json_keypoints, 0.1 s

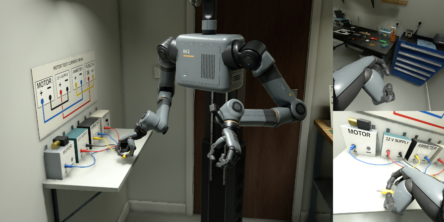R 345 -279 952, 37 11 -92, 13 -99 -6, 1, tips 17 33 107, 25 55 109, 6 45 64, -14 43 57. L 474 302 1118, 56 -33 -76, -36 -92 13, 12, tips 17 -27 107, 26 -66 109, 6 -43 75, -13 -40 67. Base. Camera 1417 866 1611, -75 -61 -27, -63 78 -1
{"right": {"points": [301.2, -292.0, 1062.9, 343.6, -268.6, 952.7, 346.4, -289.0, 951.3], "thumb": [16.6, 32.8, 107.3], "index": [24.7, 55.0, 109.1], "middle": [5.6, 44.8, 63.9], "ring": [-13.5, 42.6, 56.9]}, "left": {"points": [406.4, 341.7, 1208.6, 468.2, 287.4, 1119.8, 479.6, 316.5, 1115.6], "thumb": [17.5, -26.6, 107.3], "index": [25.7, -65.8, 109.3], "middle": [5.6, -43.5, 75.1], "ring": [-13.1, -40.1, 66.8]}, "base": [0.0, 0.0, 0.000]}

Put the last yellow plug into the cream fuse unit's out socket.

{"right": {"points": [290.3, -303.9, 1069.7, 335.0, -278.8, 960.7, 336.9, -298.6, 958.7], "thumb": [18.1, 39.6, 104.6], "index": [23.7, 48.4, 105.4], "ring": [-13.4, 42.6, 56.8]}, "left": {"points": [406.4, 341.7, 1208.6, 468.2, 287.5, 1119.8, 479.6, 316.6, 1115.5], "thumb": [17.4, -26.5, 107.2], "index": [26.1, -66.4, 108.7], "middle": [5.6, -43.5, 74.6], "ring": [-13.3, -40.3, 66.1]}}
